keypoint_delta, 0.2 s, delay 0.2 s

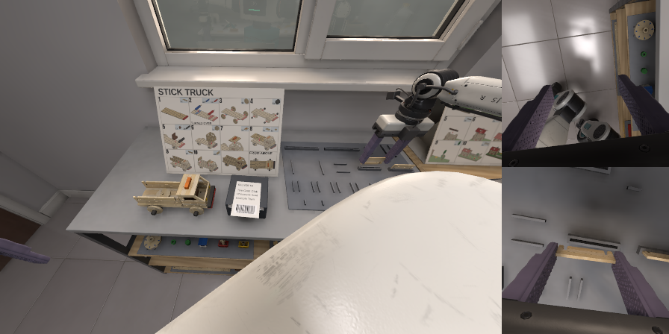R 442 430 414, 1 100 0, 100 -1 -1, 73. L -404 351 28, 0 100 -1, 3 1 100, 86. Base. Head -33 49. Camera 498, 0 75 66, 100 0 0

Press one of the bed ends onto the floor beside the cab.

R407481482511498482488500517 L500500500 B500500500
